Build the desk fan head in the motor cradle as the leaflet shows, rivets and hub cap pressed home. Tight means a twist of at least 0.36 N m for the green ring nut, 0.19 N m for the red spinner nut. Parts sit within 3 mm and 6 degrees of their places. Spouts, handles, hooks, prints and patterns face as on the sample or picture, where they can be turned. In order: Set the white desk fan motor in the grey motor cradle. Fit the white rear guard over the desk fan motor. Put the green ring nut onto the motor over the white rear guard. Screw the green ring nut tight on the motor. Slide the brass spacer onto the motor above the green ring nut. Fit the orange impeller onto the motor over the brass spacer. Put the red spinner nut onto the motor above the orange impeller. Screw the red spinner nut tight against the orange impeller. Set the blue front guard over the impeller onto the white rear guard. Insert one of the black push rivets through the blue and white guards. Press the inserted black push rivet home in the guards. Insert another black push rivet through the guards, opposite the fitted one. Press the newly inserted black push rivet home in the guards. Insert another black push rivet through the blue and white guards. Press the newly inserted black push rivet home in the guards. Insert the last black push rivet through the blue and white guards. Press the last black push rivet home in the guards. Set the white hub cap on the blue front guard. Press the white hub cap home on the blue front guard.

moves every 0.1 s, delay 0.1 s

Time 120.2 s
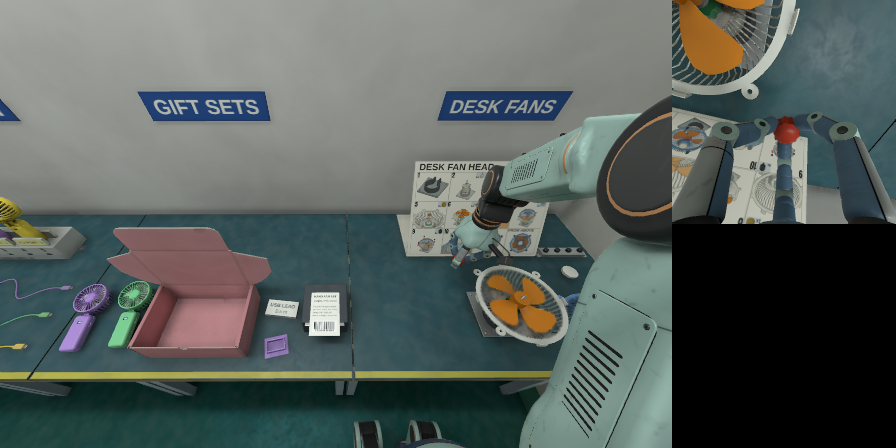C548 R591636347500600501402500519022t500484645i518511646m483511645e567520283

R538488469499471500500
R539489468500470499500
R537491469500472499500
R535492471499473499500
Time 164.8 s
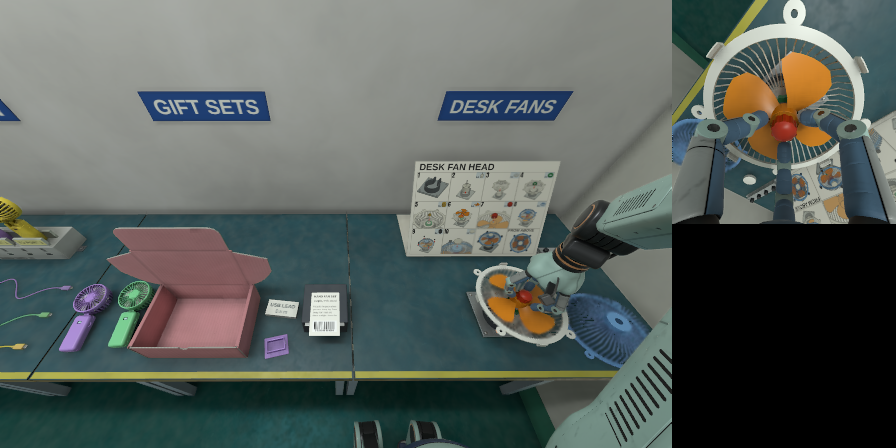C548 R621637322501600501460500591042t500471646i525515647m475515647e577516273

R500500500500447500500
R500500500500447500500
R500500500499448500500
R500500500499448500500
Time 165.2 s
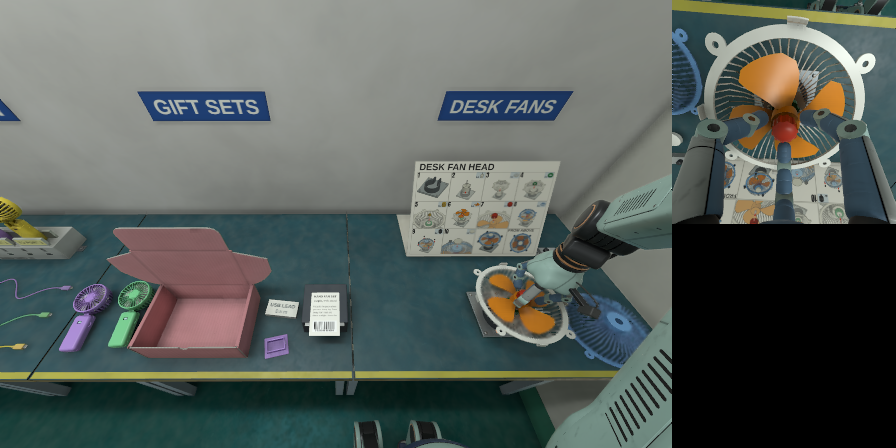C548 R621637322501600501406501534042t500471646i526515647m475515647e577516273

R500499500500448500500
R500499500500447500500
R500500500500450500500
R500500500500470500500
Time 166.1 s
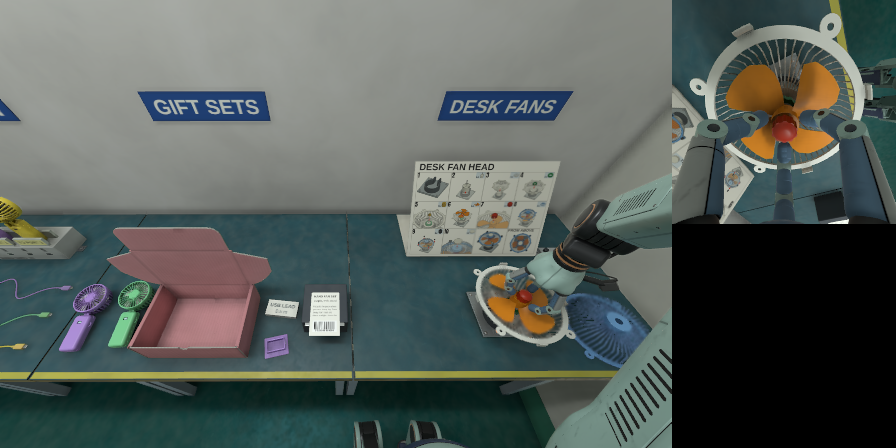C548 R621637322501600501419501441042t500471646i525515647m475515647e577516273

Rt500504501i495497500m505497500
Rt500504501i495497500m505497500
Rt500505500i495497500m505497500
Rt500506500i495497500m505497500
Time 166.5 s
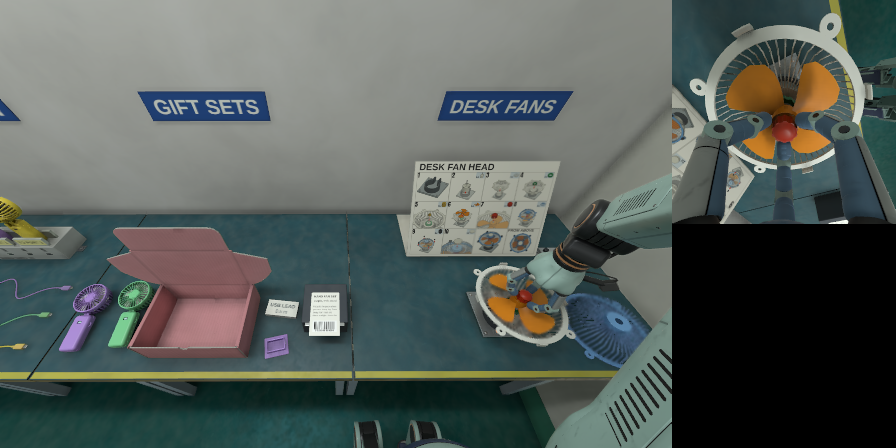C548 R621637322501600501419501441031t500476647i520511647m480511647e577516273

Rt500506499i499500499m500500499
Rt500506498i491495496m509495496
Rt500518490i475486484m525486485
Rt500528482i464479472m536479472
Rt500527483
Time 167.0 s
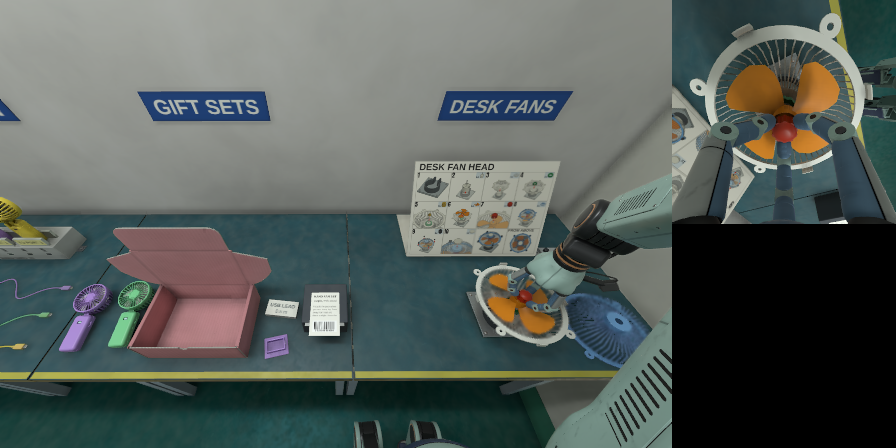C548 R621637322501600501419501441024t500481647i517510647m482511647e577516273

Rt500524486i468482477m532481477
Rt500522488i471483480m529482480
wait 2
R500500500500522500500
R500500500500544500500
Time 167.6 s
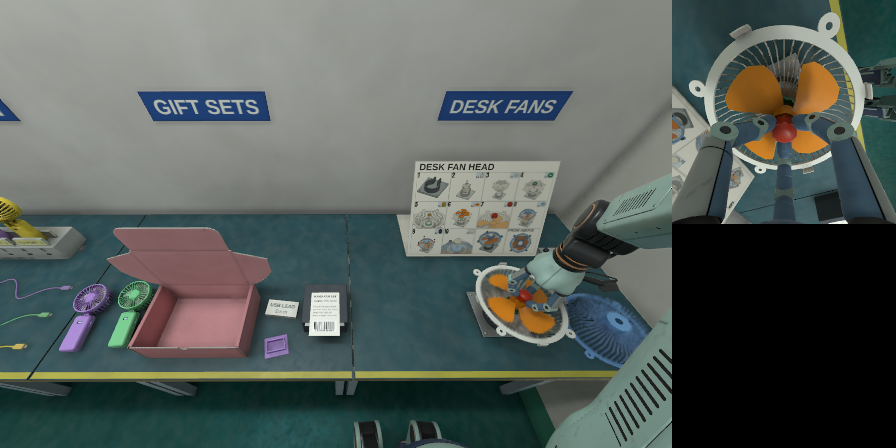C548 R621637322501600501419501441023t500482646i516509646m483511646e577516273

R500500500500551500500t500523487i469483478m531480478
R499500500500548500500t500526484i466482473m534478473
R499500500500530500500t500529481i463480469m537477469
Rt500530480i461479467m538476467
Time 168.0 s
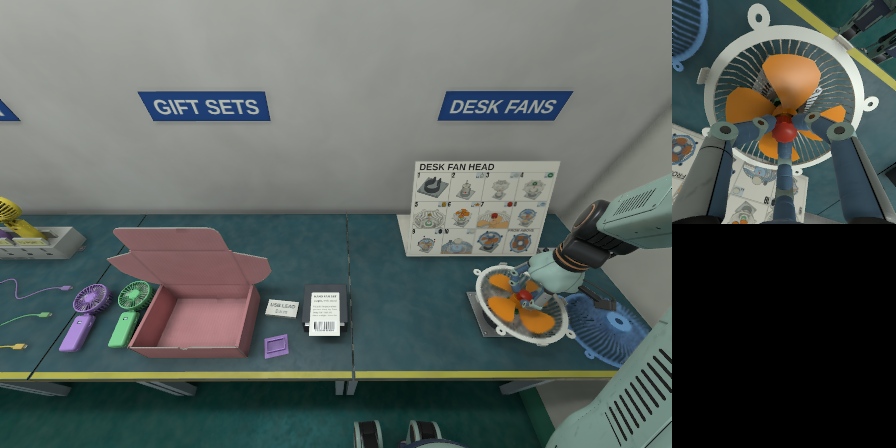C548 R620637322501600501400501507022t500482646i517509646m483511646e577516273

Rt500528482i464481471m536477470
R500500500500500500500t500522487i469484479m530480478
R500500500500503500500t500521488i471485480m529481479
R500500500500519500500
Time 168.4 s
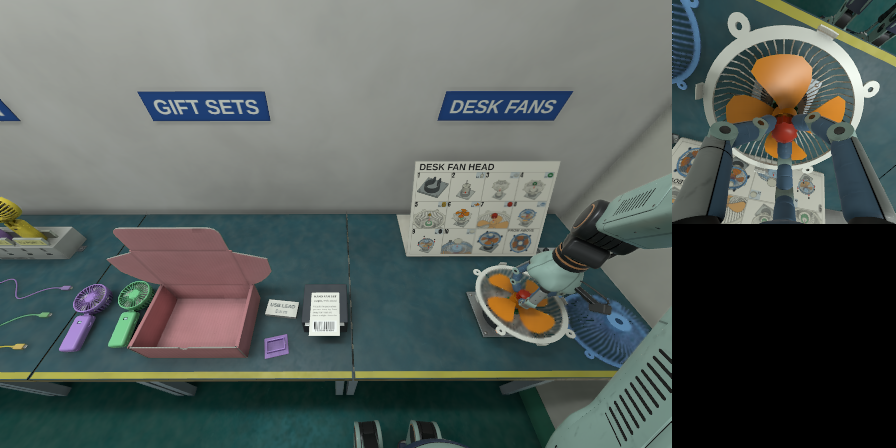C548 R620637322501600501401501516022t500482646i516509646m483511646e577516273

R500500500500534499500t500522488
R500500500500526499500
hold
hold
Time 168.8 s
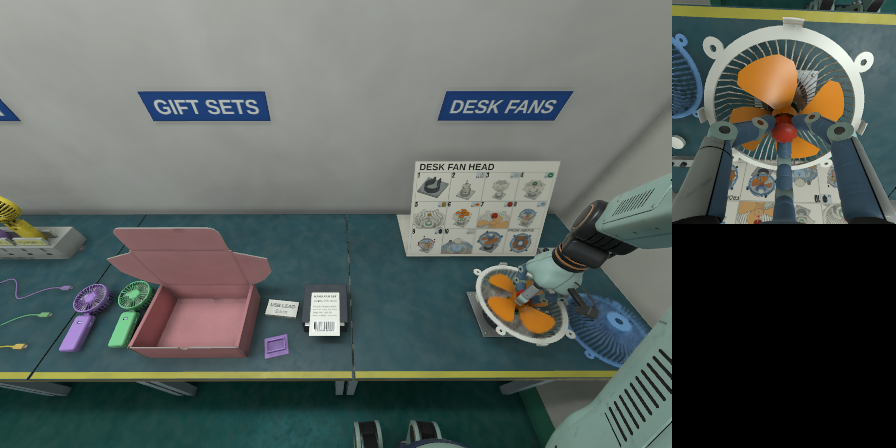C548 R620637322502600500412501548023t500481646i516509646m483510646e577516273

hold
R500500500500519500500
R500500500501536500500
R500500501500526500500
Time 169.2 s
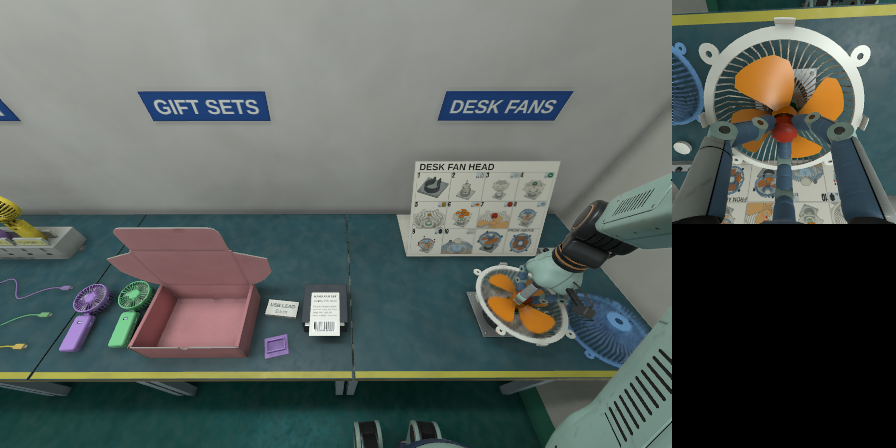C548 R620637322501600500419501559023t500481646i516509646m483511646e577516273

R500500501500509500500t500524487i469484479m530480478
hold
Rt500522488i471486480m529481479
R500500500500503500500
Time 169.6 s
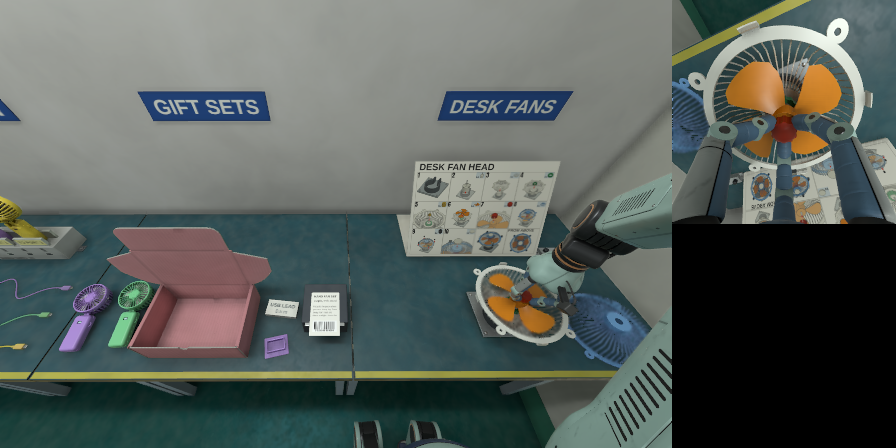C548 R620637322501600501435500576023t500481646i516509646m483510646e577516273

R500500500500519500500
R500500500500533500500
R500500500500525500500
R500500500500509500500
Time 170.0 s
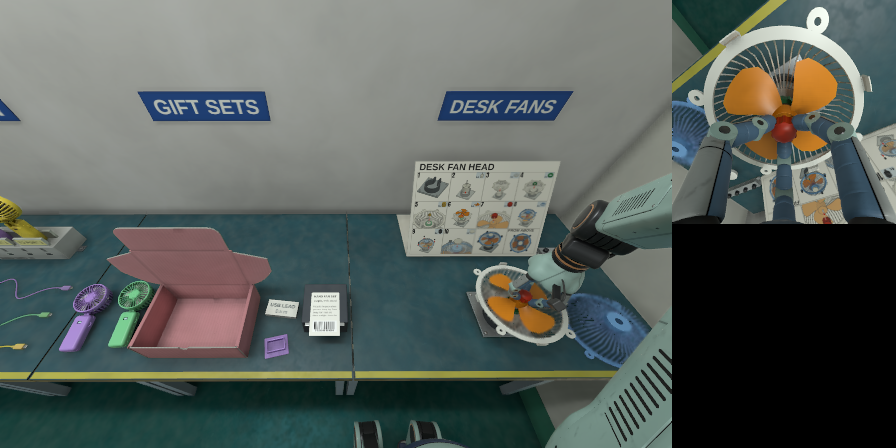C548 R620637322501600501457500590023t500481646i516509646m482510646e577516273

hold
Rt500525485i467484476m532479475
R500500500500503500500t500529482i463481471m537477469
R500500501500520500500t500531480i462480468m538476466
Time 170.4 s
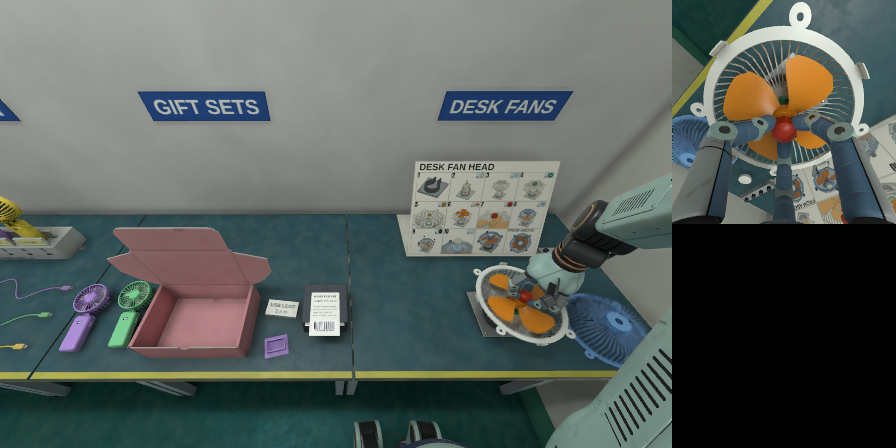C548 R620637322501600501465500594022t500481646i516509646m483510646e577516273

R500500501500534500500m538476467
R500500500500525500500
hold
hold
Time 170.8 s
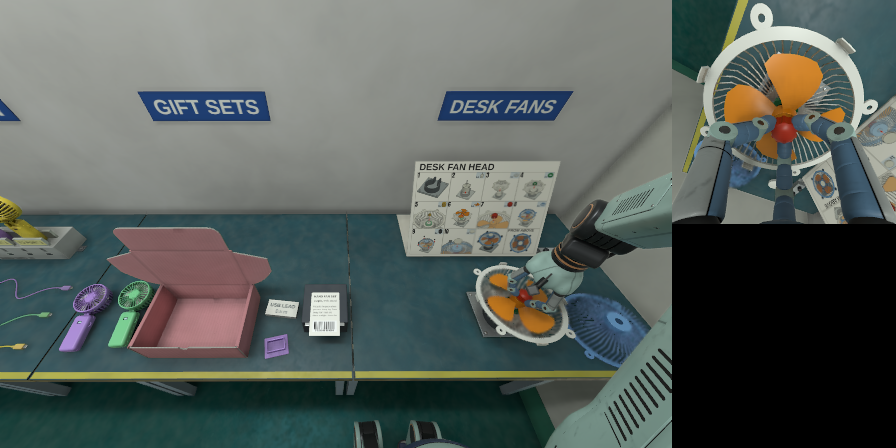C548 R620638322501600500498500600022t500482646i516509646m483511646e577516273

hold
R500500500500520500500
R500500501500536500500
R500500501500527500500t500528483i464482472m535476470
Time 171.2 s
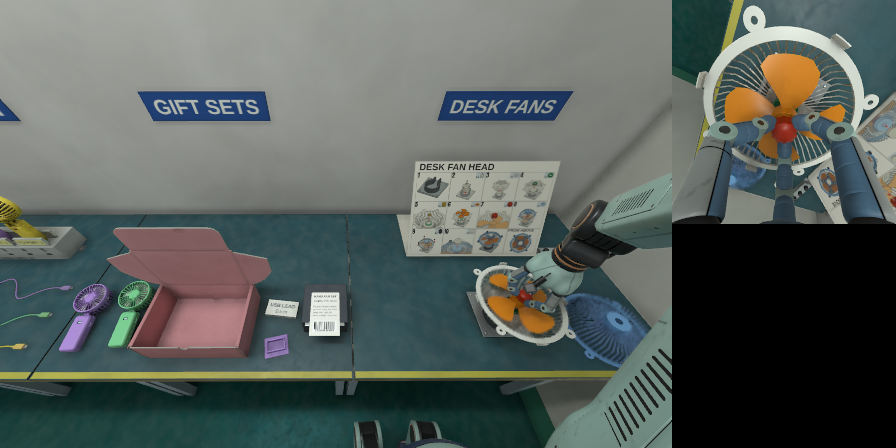C548 R620638322501600500510499599022t500482646i516509646m483511646e577516273

Rt500523487i468487479m529478477
Rt500526485i464486475m531475474
R500500500t500529482i461484471m534474469
R500500500500504500500t500530480i460483468m536473466
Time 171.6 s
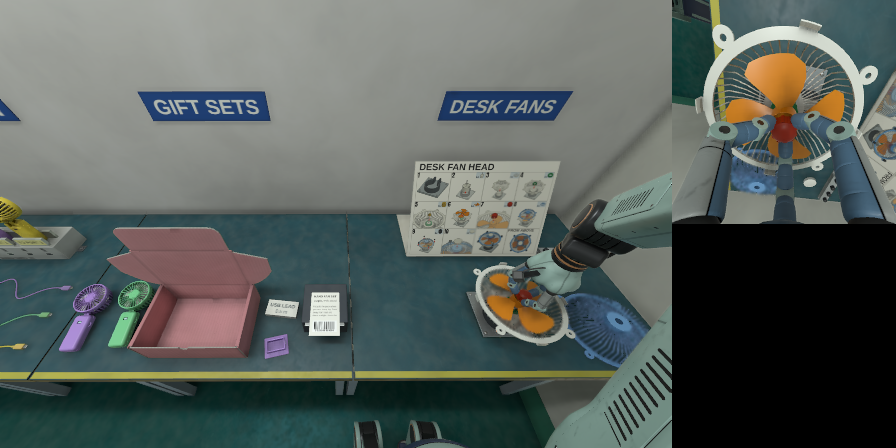C548 R620638322501600500533499594022t500481646i517508646m484511646e577516273

R500500500500520500500
R500500500501534500500
R500500500501525500500t500530481i460484469
R500500500500510500500
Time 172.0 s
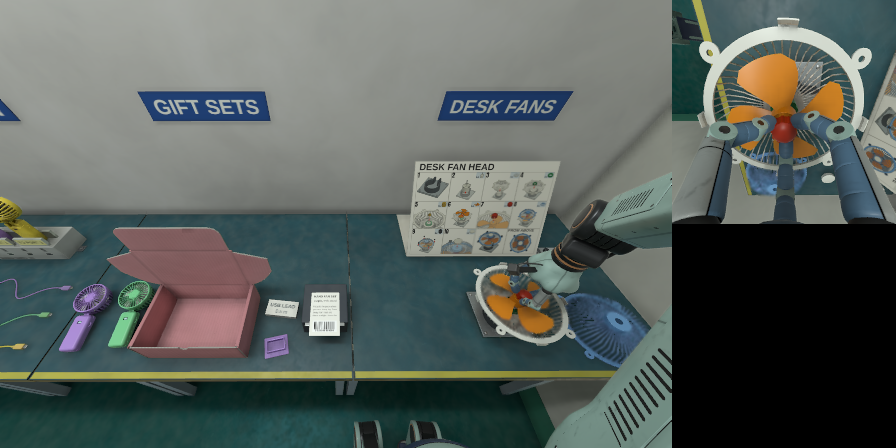C548 R620638322501600501557499582022t500482645i518507646m485513646e577516273

Ri458487469m534470466
R500500501
Ri457489469m534470466
hold
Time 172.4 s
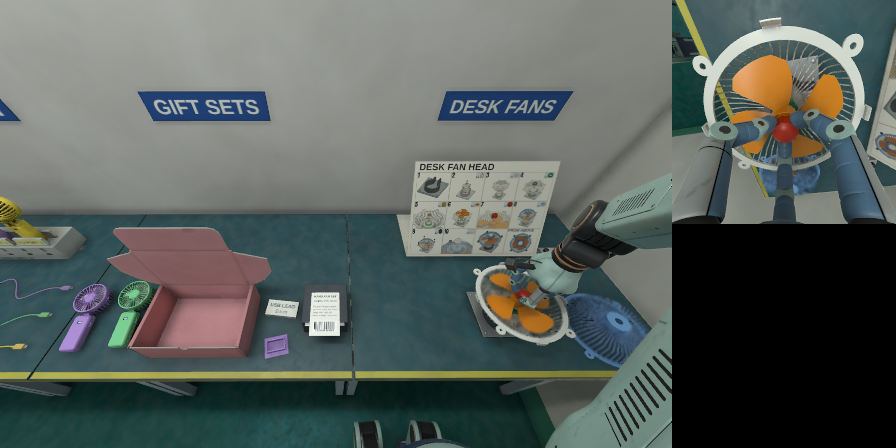C548 R620638322501600501563499578021t500482645i518506646m483509646e577516273

R500500500500511500500
R500500501500530500500
R501500501500532500500t500528482i457488468m538476466
R501500500500518500500
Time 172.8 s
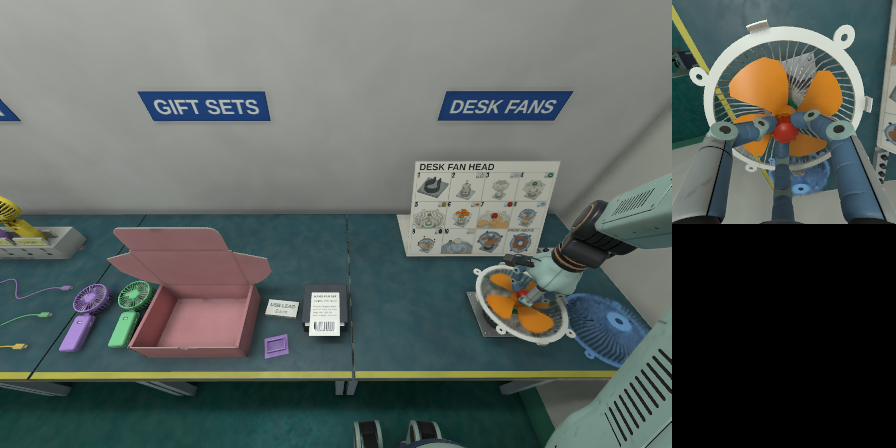C548 R620638322501600501577499564021t500483645i518506646m482507646e577516273

Ri456490468
hold
hold
R500500501500520500500t500527483i454491467
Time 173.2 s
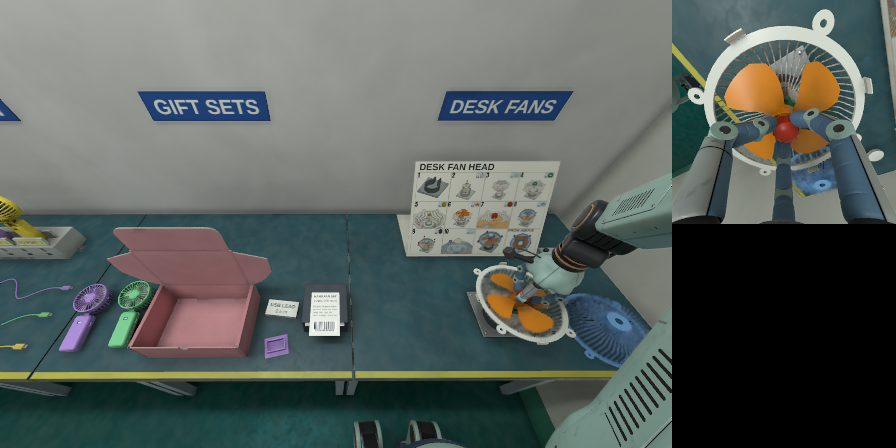C548 R620637322501600501586499552021t500483645i519505646m483509646e577516273

R501500501500537500500
R501500501500527500500i454493467m535473467
R501500500500511500500t501526484i452495466m533470466
R500500500t501526484i454498468m534468466
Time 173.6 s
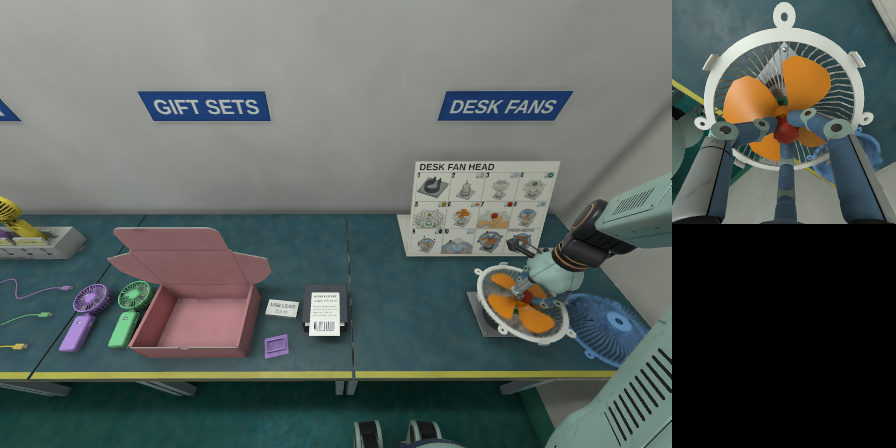C548 R620637322501600501598499520021t500484644i518502646m484514646e577516273

hold
Rt501525485i455500469m534467466
R501500500500503500500
R501500500500505500500t501525485i455501469m534466465
R500500500500505500500
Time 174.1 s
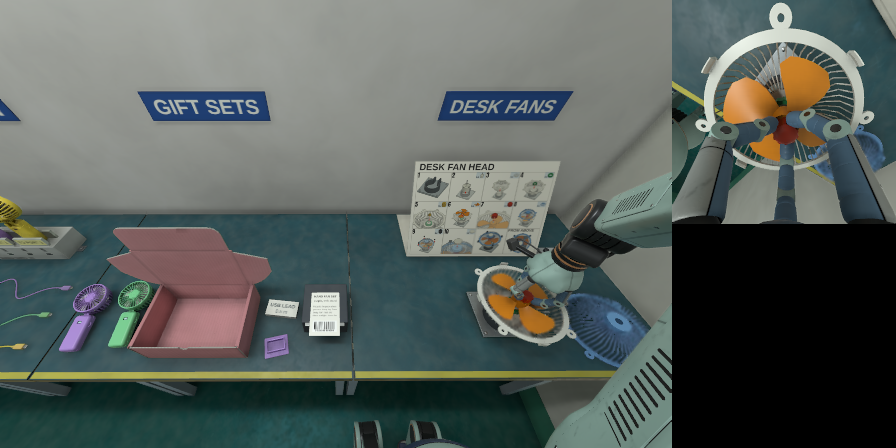C548 R620637322501600500598499518021t500484644i517502645m483514646e577516273

R500500500500505500500t501525485i455503469m533465464
hold
hold
R500500499501503500500t501525485i455504470m533463464
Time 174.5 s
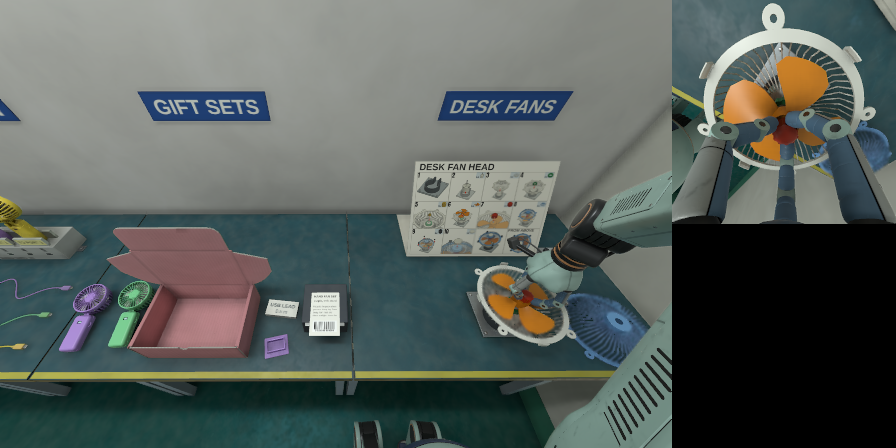C548 R620638322502600500599498513021t500484644i517501645m483515646e577516273

R500500499501504500500
R501500500500505501500
R501500500500505501500t501525485i456504471m533462463
hold
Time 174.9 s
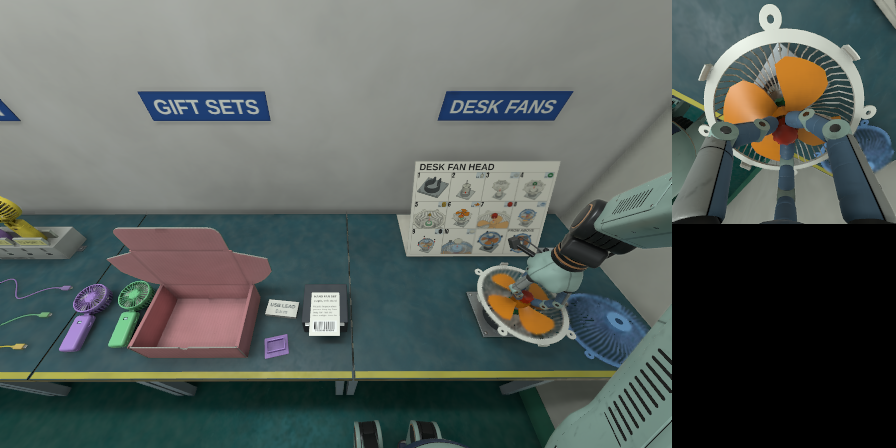C548 R620638322501600500600499510021t500484644i516501645m483515646e578516273

R500500500
Rt501526484m532461462
hold
Rt501520489i463498476m530466470
Rt500507497i489498495m511490494
Rt500499500i501500500m499500500
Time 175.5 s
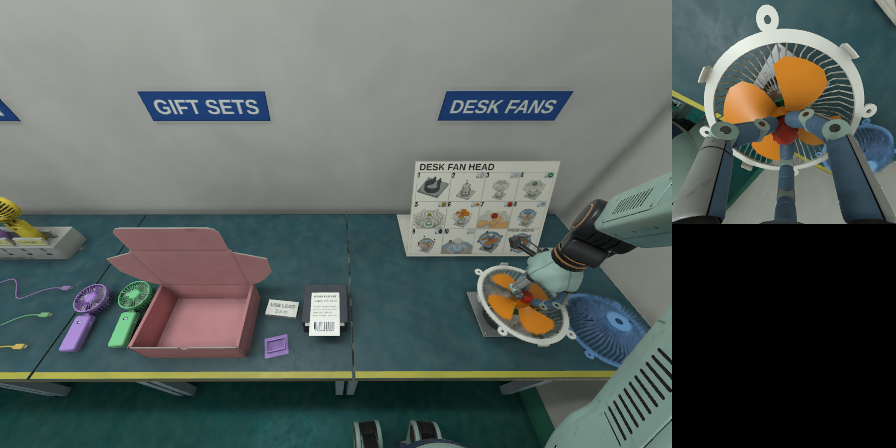C548 R620638322501600500600499508021t500484644i516501645m483515646e577516273

Rt500497500i503502500m498501500
Rt500496500i503504500m496502500
Rt500492501i508509501m493500500
Rt500490501i507513501m495499500
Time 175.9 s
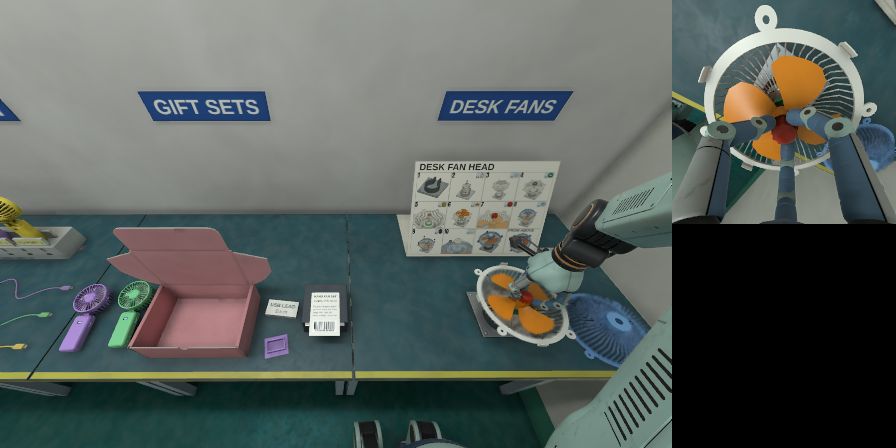C548 R620637322501600501600499507028t500480645i520501645m481516647e578516273

Rt500493501i504510501m497498500
Rt500498501i500505501m500498500
hold
hold
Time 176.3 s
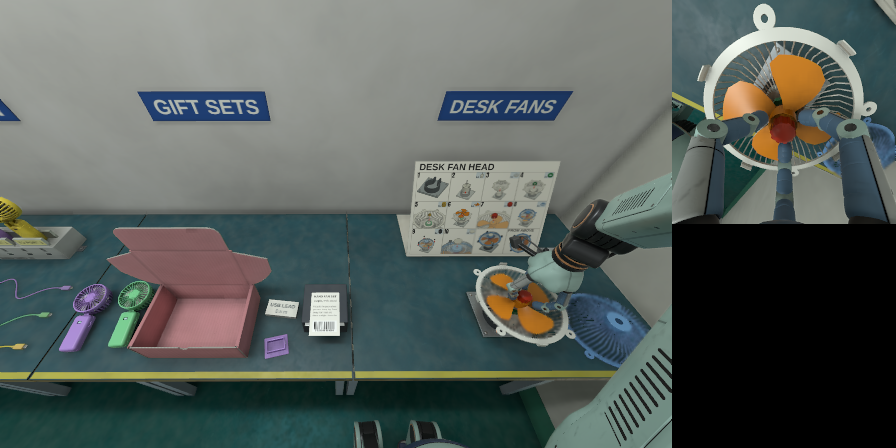C548 R620638322501600501600499507041t500471647i525513647m476515647e578516273

Rt500501500
Ri499501500
Rt500495500i504504500m495502500
R500497500t500487500i510507500m489506500
R500492500
R502486500m493504500
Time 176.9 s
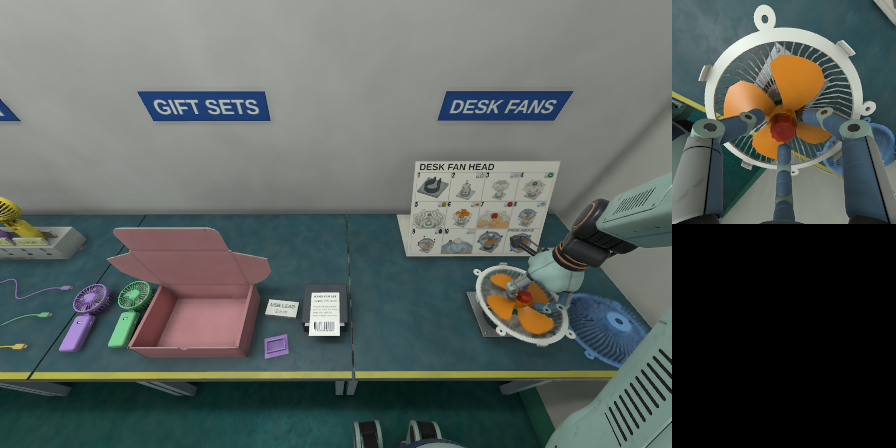C548 R620637322501600501600499507055t500464647i530518647m470518647e577516273

R505481499
R514482498
R525487497
R539497497
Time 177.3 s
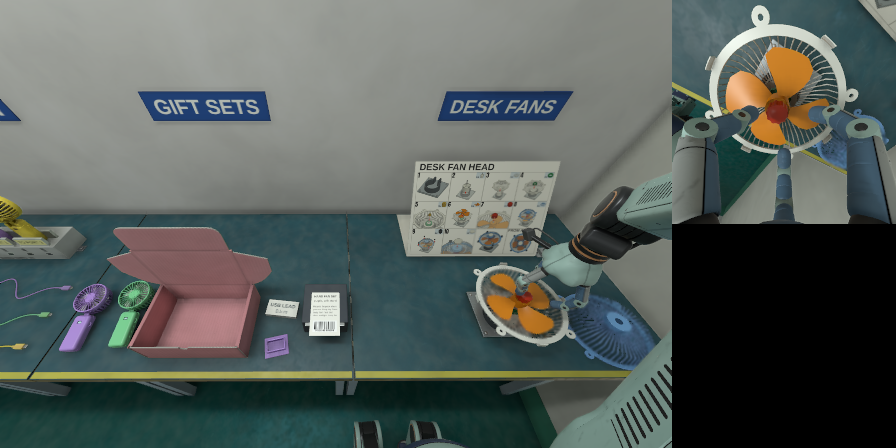C548 R625629322501600501600499507064t500459647i534520647m465520647e576514270

R551505495500501500500
R557510494
R560512494
R560513494
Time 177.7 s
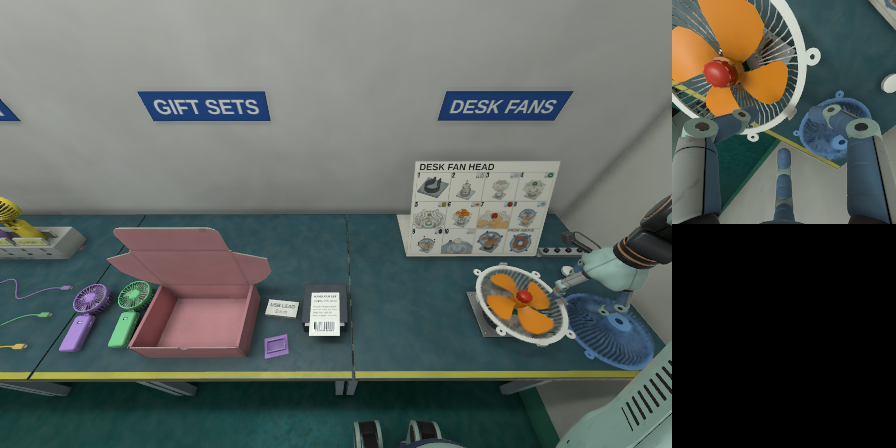C548 R647631319500600501600500506065t500459647i535520647m465520647e588519273

R562514493500501499500
R560513493
R560514494
R553518495
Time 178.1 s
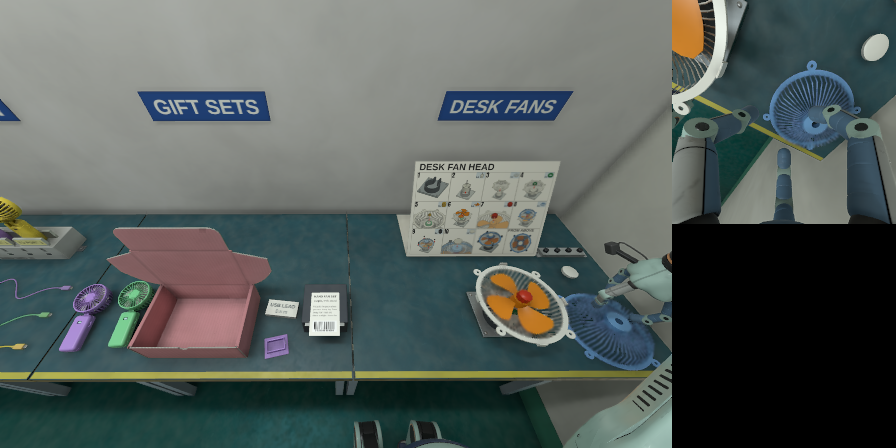C548 R674637316500600500600500505065t500459647i535520647m465520647e605531277

R543523496
R529524497
R518523498500501499500
R508517500
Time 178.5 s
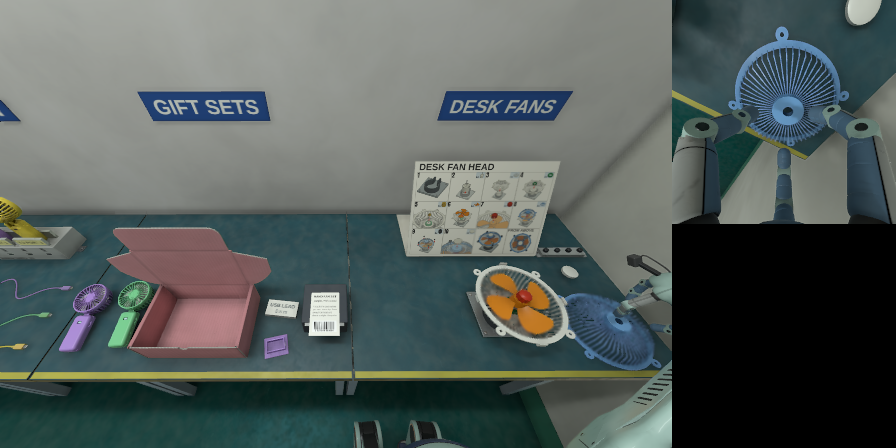C548 R691647314500600500600500505065t500459647i535520647m465520647e619546278

R502511501
hold
R499501500
hold
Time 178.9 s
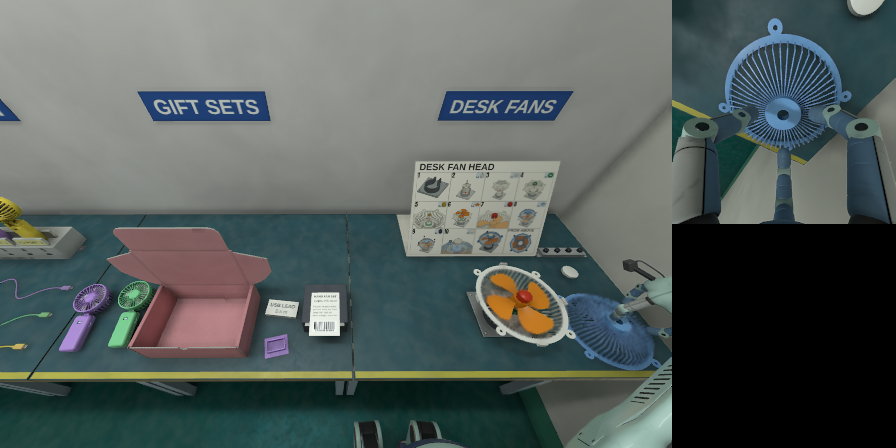C548 R692651314501600500600499504065t500459647i535520647m465520647e622550278

R500500500
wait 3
R500505500
R499511500500499500500
R499516500
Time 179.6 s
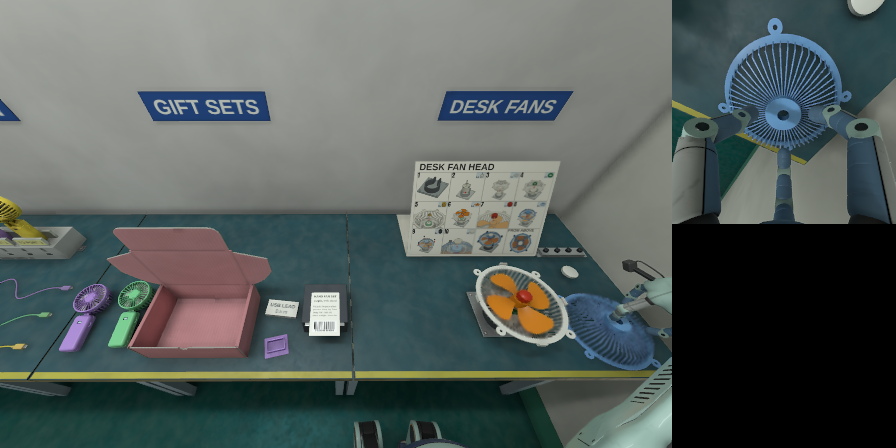C548 R692652314501600500600499504065t500459647i535520647m465520647e622550279

R500518500
R500514500
R500509501
hold
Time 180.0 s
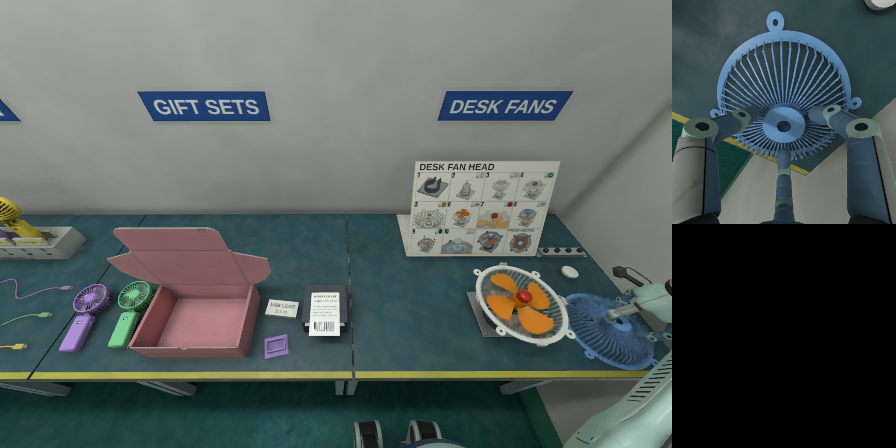C548 R692658314501600500600499505065t500459647i535520647m465520647e623553279

R500501500
Ri501500500
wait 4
Rt500505500i495497500m505497500
hold
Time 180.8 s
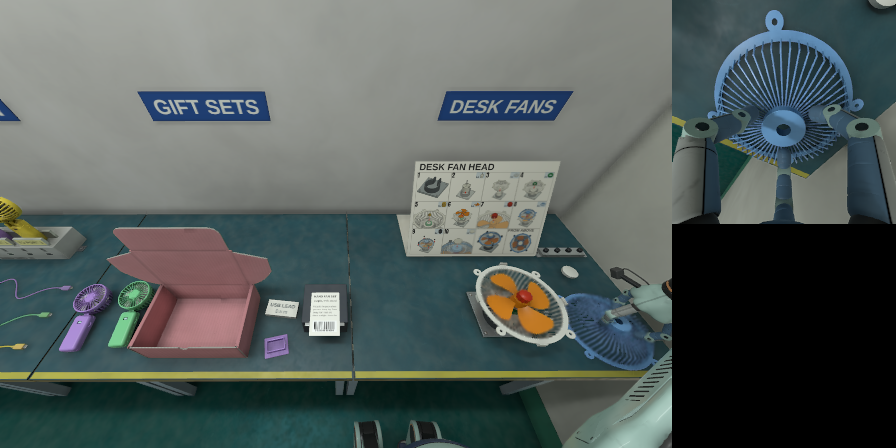C548 R692660315501600500600499505065t500459647i535520647m465520647e624554280

Rt500506500i495497500
Rt500506500i495497500m505497500
Rt500506500i495497500m505497500
Rt500506500i495497500m505497500
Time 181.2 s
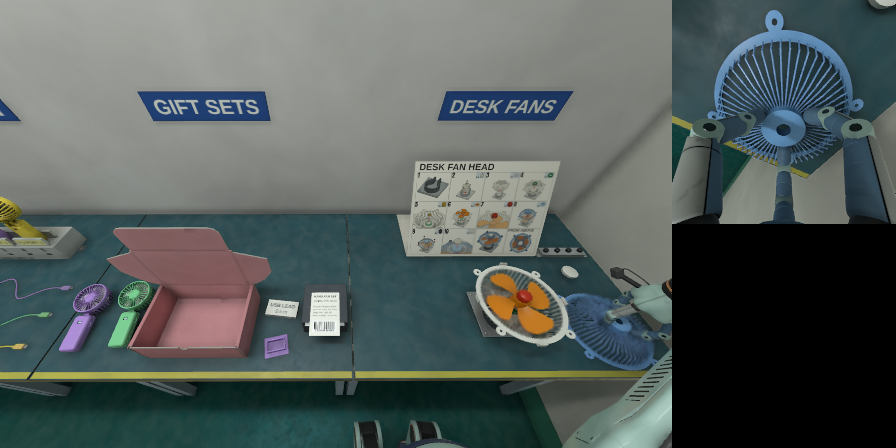C548 R692660315501600500600499505050t500467647i529517647m472517647e624554280

Rt500500499i495497500m500499500
Rt500508498i491495497m509495497
Rt500521492i476486488m525485488
Rt500533484i463479475m538478475
Rt500535481i461477471m540477471
Rt500534482i461477472
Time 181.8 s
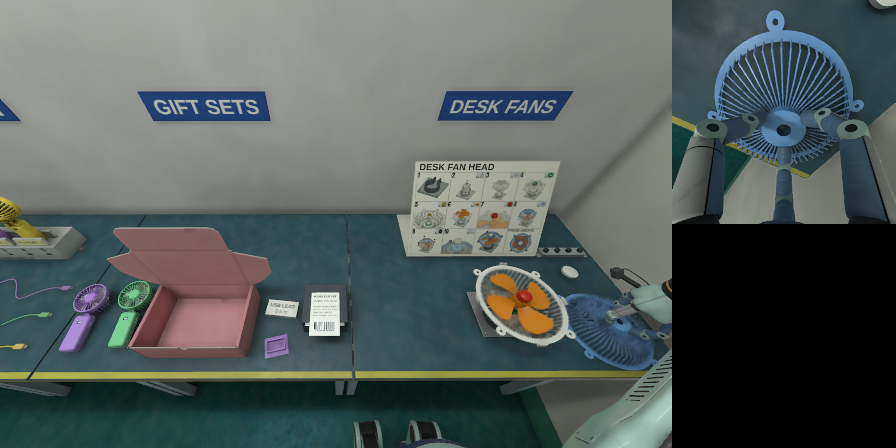C548 R692660315501600500600499505043t500470646i525515646m474515646e624554280

hold
Rt500533483m539476472
hold
R500498500
R499494499
R498486498500499500500
R496476497500498500500
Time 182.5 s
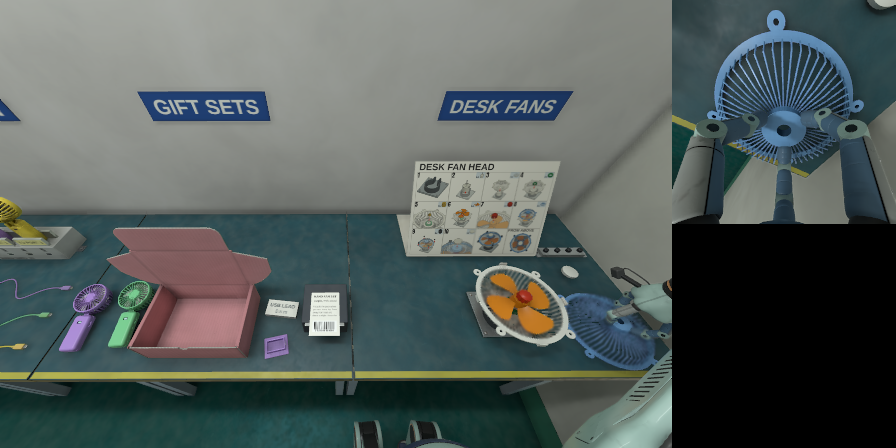C548 R691659314501600500600499505043t500471646i525515646m474515646e623553279

R494464495500497500500
R491453493500496500500
R487448492500495500500
R483447492500494501500
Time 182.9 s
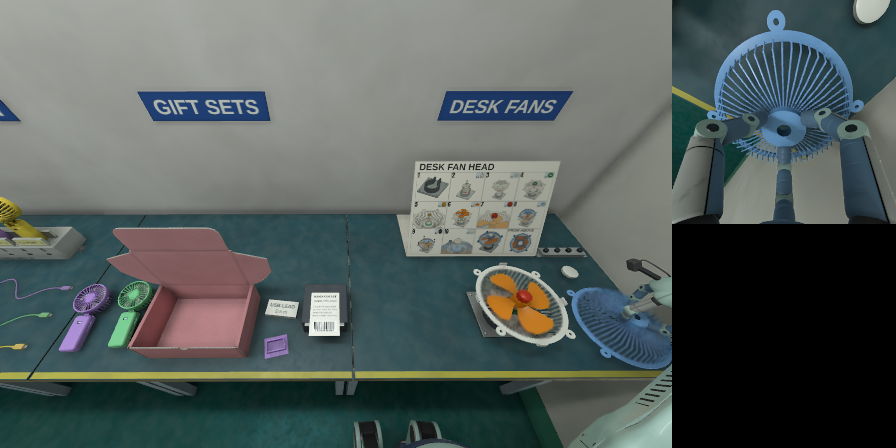C548 R689644312501600501600498510043t500471646i525515646m474515646e618543276

R477452495499494501500
R468462499499494500500
R458473504500494500500
R449482508500493501500
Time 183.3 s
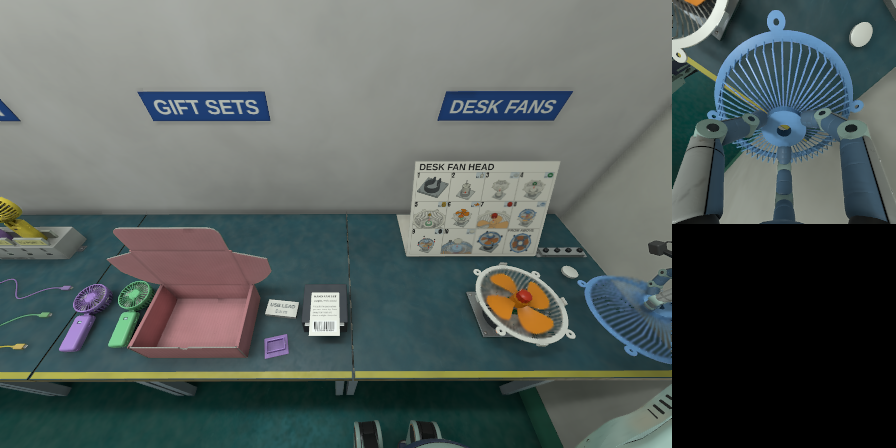C548 R679624310501600500598498518043t500471646i525515646m474515646e606529272

R444489511500493501500
R442493512500494500500
R441494512499494500500
R441494513499494501500
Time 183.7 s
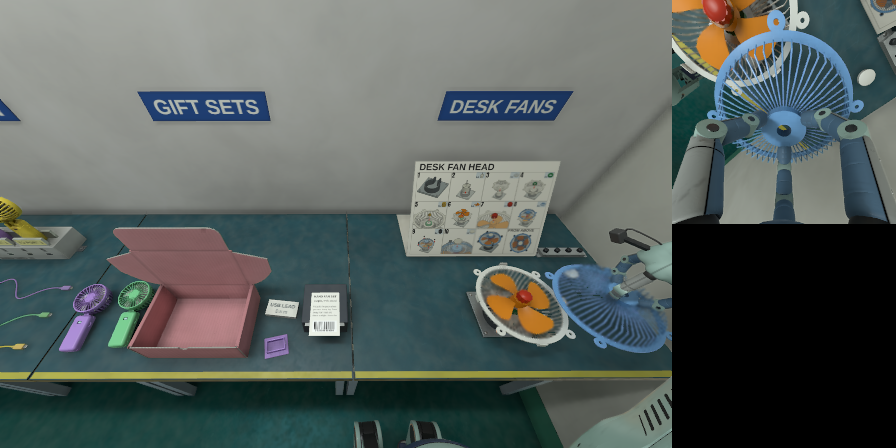C548 R655618314502600501596498528043t500471646i525515646m474515646e589518269

R443495513500494501500
R448497511500495501500
R456503509500495501500
R469510507
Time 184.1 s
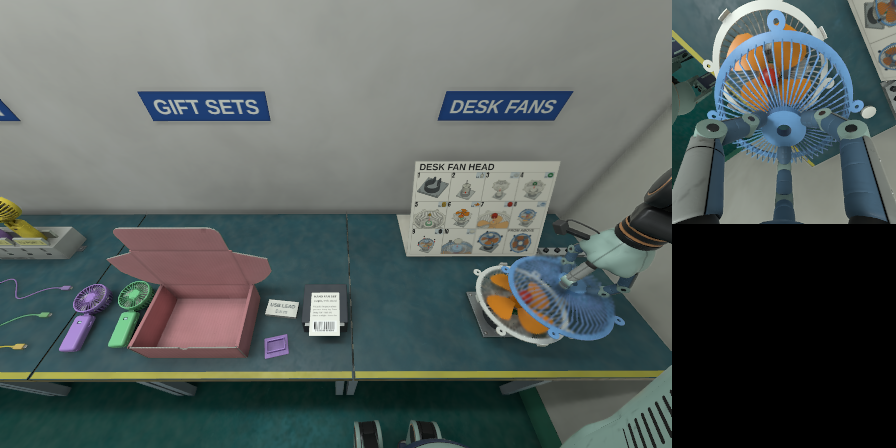C548 R630616320502600500593498537043t500471646i525515646m474515646e575512265

R481515505500498501500
R491519502
R498517500
R500512500
